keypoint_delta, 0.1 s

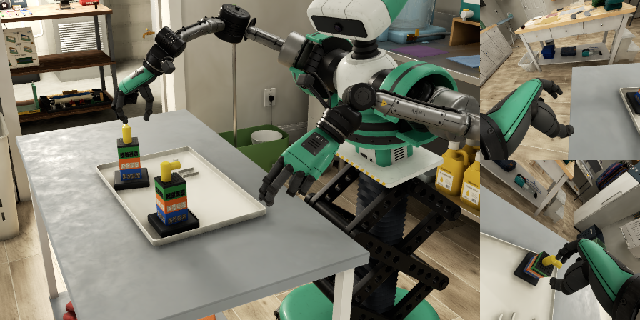R -282 491 1385, -3 99 13, -97 0 -22, 40, tips 15 19 124, 23 74 125, 6 74 126, -10 41 66, -21 39 59. L 73 476 929, -32 91 25, 62 1 78, 71, tips 15 -3 124, 24 -90 125, 6 -90 125, -10 -41 66, -21 -39 60. Base. Camera 685, 0 41 91, 100 1 0

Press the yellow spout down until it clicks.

R500512501501501500501501499t500500500i500500500m500500500r500500499l500500499 L500500500503500504497500496t500500500i500499500m500500500r500500499l500500500 B500500500
